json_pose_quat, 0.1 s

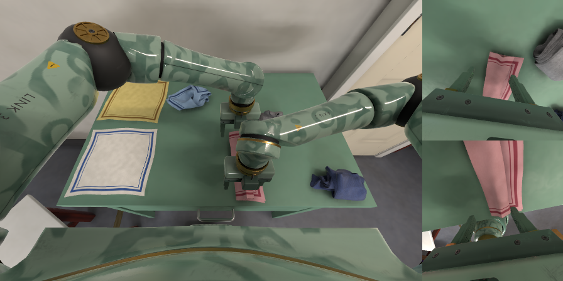R 274 -87 838, -14 1 -99, 0 -100 -1, 77. L 453 -83 837, -8 -1 -100, -1 -100 1, 77. Base. Head 0 60. Camera 154 0 1303, 50 0 -87, 0 -100 0
{"right": {"position": [0.274, -0.087, 0.838], "rotation": [0.004, -0.998, 0.001, 0.070], "gripper": 0.077}, "left": {"position": [0.453, -0.083, 0.837], "rotation": [0.004, 0.999, -0.003, -0.040], "gripper": 0.077}, "base": [0.000, 0.000, 0.000], "head": [0.001, 1.047]}

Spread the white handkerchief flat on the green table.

{"right": {"position": [0.274, -0.079, 0.852], "rotation": [0.004, -0.997, 0.001, 0.075], "gripper": 0.070}, "left": {"position": [0.456, -0.075, 0.851], "rotation": [0.004, 0.999, -0.003, -0.036], "gripper": 0.070}}
